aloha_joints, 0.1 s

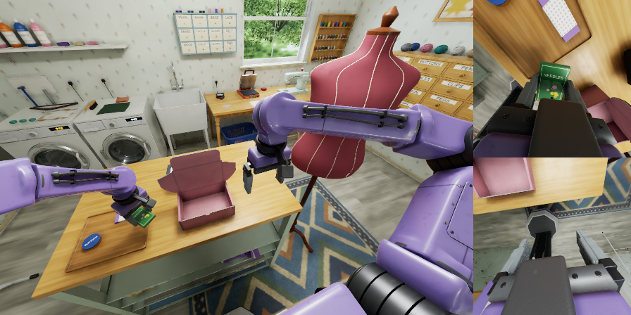R joints 149 57 57 123 -20 -111 93, 369 -210 312, 0 0 -100, 0 -100 0, 94. L joints 135 1 10 94 -5 -47 74, 540 200 108, 7 6 -100, 67 -74 0, 54. Torso joints 816. Base. Camera 116 -30 663, 71 -27 -65, -36 -93 0
[2.360, 0.011, 0.171, 1.635, -0.094, -0.815, 1.293, 0.58, 2.598, 0.998, 0.987, 2.143, -0.343, -1.934, 1.615, 1.00, 0.816, 0.000, 0.000, 0.000]

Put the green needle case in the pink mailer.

[2.364, -0.007, 0.258, 1.627, -0.127, -0.837, 1.190, 0.54, 2.598, 0.997, 0.987, 2.143, -0.343, -1.933, 1.615, 1.00, 0.816, 0.000, 0.000, 0.000]
